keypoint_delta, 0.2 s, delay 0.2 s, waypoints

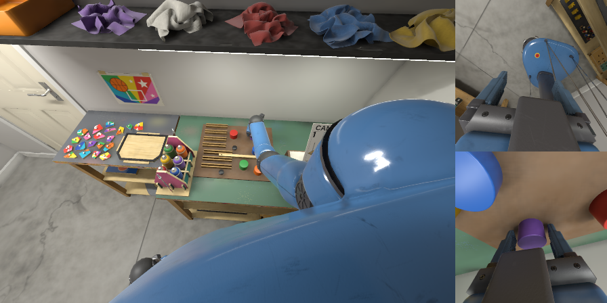R 175 860 661, 12 94 32, -94 0 33, 66. L -261 856 -47, 0 100 0, 86 0 51, 94. Base. Head -28 58. Camera 1741, 0 85 53, 100 0 0

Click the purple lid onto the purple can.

R500500500481500506519500493 L500500500 B500500500 E500500
